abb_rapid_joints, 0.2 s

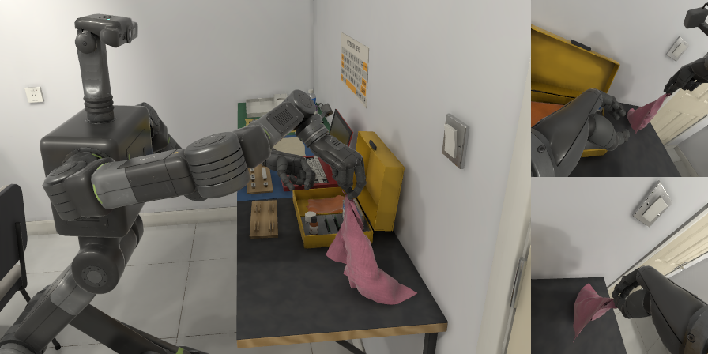R joints 110 19 -95 85 -121 99 -83, 597 -105 247, 12 -8 -99, 80 -58 14, 0, tips 17 49 121, 24 55 124, 6 54 124, -10 43 56, -22 42 51. L joints 24 27 -16 125 43 -58 70, 489 76 184, 19 -89 -42, -98 -19 -6, 26, tips 15 -27 124, 24 -67 126, 6 -68 125, -10 -40 66, -22 -39 60. Torso joints 254. Base. Camera 460 -1028 713, -5 91 -41, 100 3 -5
T_ROB_R: MoveAbsJ [109.6,18.6,-94.7,84.7,-120.6,99.1,-82.7], vmax, fine, tool0;
T_ROB_R: g_MoveTo 0.0;
T_ROB_R: Set_thumb [16.6,48.6,120.5];
T_ROB_R: Set_index [23.8,55.4,124.2];
T_ROB_R: Set_middle [6.1,53.9,123.7];
T_ROB_R: Set_ring [-9.7,43.0,55.9];
T_ROB_R: Set_little [-21.9,41.7,51.0];
T_ROB_L: MoveAbsJ [24.0,27.4,-15.6,125.2,43.5,-58.1,70.5], vmax, fine, tool0;
T_ROB_L: g_MoveTo 25.9;
T_ROB_L: Set_thumb [14.6,-26.6,124.1];
T_ROB_L: Set_index [23.6,-67.2,125.6];
T_ROB_L: Set_middle [6.2,-67.8,125.4];
T_ROB_L: Set_ring [-9.8,-40.1,65.9];
T_ROB_L: Set_little [-21.7,-39.1,59.8];
Set_torso [253.6];
Set_base [0.0,0.0,0.0];

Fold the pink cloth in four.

T_ROB_R: MoveAbsJ [115.1,18.0,-95.1,85.4,-115.9,103.4,-81.4], vmax, fine, tool0;
T_ROB_R: Set_thumb [16.7,57.4,116.6];
T_ROB_R: Set_index [22.2,48.5,121.4];
T_ROB_R: Set_middle [5.7,48.7,120.9];
T_ROB_R: Set_ring [-9.8,43.2,55.7];
T_ROB_R: Set_little [-21.5,41.6,51.4];
T_ROB_L: MoveAbsJ [21.2,21.7,-15.3,126.4,37.2,-57.1,76.0], vmax, fine, tool0;
T_ROB_L: g_MoveTo 26.3;
T_ROB_L: Set_thumb [14.7,-26.3,124.2];
T_ROB_L: Set_index [23.6,-66.9,124.9];
T_ROB_L: Set_middle [6.1,-67.8,125.5];
T_ROB_L: Set_ring [-9.9,-40.1,65.8];
T_ROB_L: Set_little [-21.5,-39.1,59.9];
Set_torso [252.2];
